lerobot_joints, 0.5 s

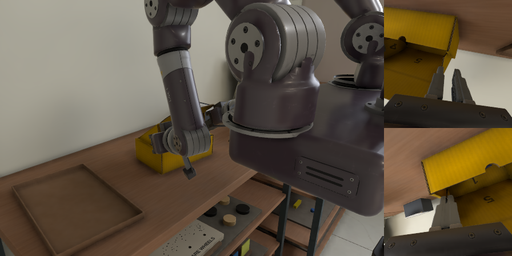R joints -21 31 58 97 20 -62 15, 472 -105 100, 82 -1 -57, 13 98 17, 2. L joints -7 41 56 104 -9 -91 0, 447 104 121, 90 -28 -35, 27 96 -7, 20. Torso joints 776. Base. Camera -161 549 428, 69 -64 -34, -68 -73 0
{"right_j1.pos": -20.5, "right_j2.pos": 31.4, "right_j3.pos": 58.3, "right_j4.pos": 97.2, "right_j5.pos": 19.6, "right_j6.pos": -61.6, "right_j7.pos": 14.5, "right_grip.pos": 2, "left_j1.pos": -7.1, "left_j2.pos": 41.1, "left_j3.pos": 56.5, "left_j4.pos": 104.5, "left_j5.pos": -9.3, "left_j6.pos": -91.3, "left_j7.pos": 0.2, "left_grip.pos": 21, "t1.pos": 776.4, "forward.pos": 0.0, "left.pos": 0.0, "turn_left.pos": 0.0}

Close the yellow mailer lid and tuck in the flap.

{"right_j1.pos": -20.6, "right_j2.pos": 31.5, "right_j3.pos": 58.4, "right_j4.pos": 97.1, "right_j5.pos": 19.7, "right_j6.pos": -61.9, "right_j7.pos": 14.6, "right_grip.pos": 0, "left_j1.pos": 14.5, "left_j2.pos": 46.5, "left_j3.pos": 58.3, "left_j4.pos": 95.2, "left_j5.pos": -44.9, "left_j6.pos": -94.3, "left_j7.pos": -19.0, "left_grip.pos": 25, "t1.pos": 776.3, "forward.pos": 0.0, "left.pos": 0.0, "turn_left.pos": 0.0}
